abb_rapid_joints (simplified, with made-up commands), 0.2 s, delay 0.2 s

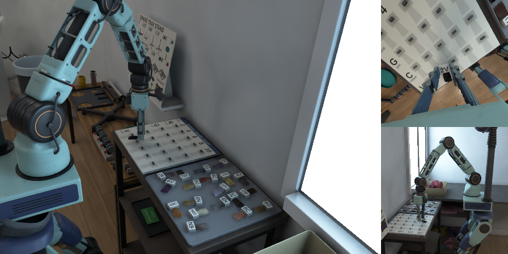R joints -22 35 14 111 -14 36 -108, 413 253 68, 0 -1 -100, -44 -90 1, 31. Torso joints 361. Base. Camera -31 -864 760, 45 75 -48, 87 -49 5
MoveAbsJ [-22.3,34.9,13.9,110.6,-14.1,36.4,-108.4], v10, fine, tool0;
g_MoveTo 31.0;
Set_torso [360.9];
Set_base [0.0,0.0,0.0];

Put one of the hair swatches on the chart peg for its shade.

MoveAbsJ [-25.9,40.7,19.5,102.4,-20.4,40.2,-119.4], v200, fine, tool0;
g_MoveTo 0.4;
Set_base [0.0,0.1,0.0];
